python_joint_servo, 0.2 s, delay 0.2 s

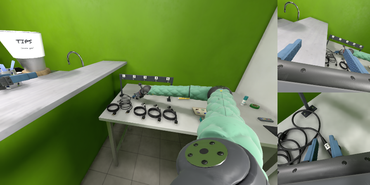R joints 51 85 -62 101 -121 30 31, 800 -682 37, 80 0 -61, 1 -100 0, 29. L joints 119 52 -103 131 21 -24 -85, 677 -3 431, 60 -80 -7, -79 -60 9, 110. Torso joints 572. Camera 125 -68 541, 63 -63 -45, -70 -71 0
right.servo_j([0.882, 1.477, -1.079, 1.759, -2.109, 0.523, 0.547])
right.gripper.move(0.029)
left.servo_j([2.070, 0.899, -1.792, 2.283, 0.366, -0.411, -1.475])
left.gripper.move(0.110)
torso.move(0.572)

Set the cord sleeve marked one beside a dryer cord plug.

right.servo_j([0.865, 1.474, -1.080, 1.755, -2.160, 0.507, 0.603])
